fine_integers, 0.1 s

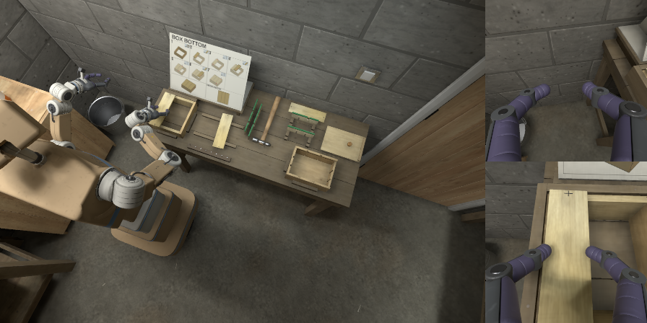R 510 -48 83, 68 0 -73, -2 -100 -2, 42, tips 0 -26 145, 0 32 146. L 518 232 216, 81 -11 -57, -13 -99 0, 39, tips 0 28 146, 0 -28 147. Base. Camera -24 -717 1385, 29 12 -95, 34 -94 -1
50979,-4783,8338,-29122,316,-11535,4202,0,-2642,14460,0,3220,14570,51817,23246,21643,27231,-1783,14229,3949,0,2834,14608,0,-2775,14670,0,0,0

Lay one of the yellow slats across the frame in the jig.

51020,-4794,8188,-29127,315,-11539,2726,0,-208,13460,0,-514,13110,51817,23260,21640,27238,-1791,14231,3933,0,2893,14653,0,-2761,14699,0,22,1
